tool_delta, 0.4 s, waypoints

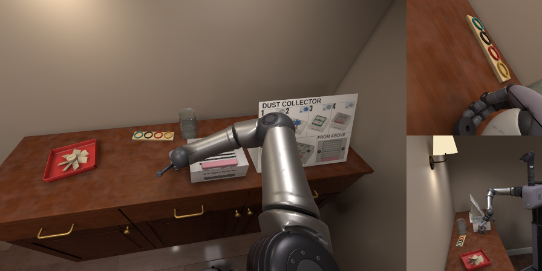R -121 618 416, 0 100 0, -39 0 92, 22, tips 12 20 105, 20 55 105, 5 55 105, -8 34 55. Base. Head -33 46. Camera 1488, 0 72 70, 100 0 0

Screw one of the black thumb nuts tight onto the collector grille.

R501500473500500500483t501513497i499496498m500494498r500500496 B500500500
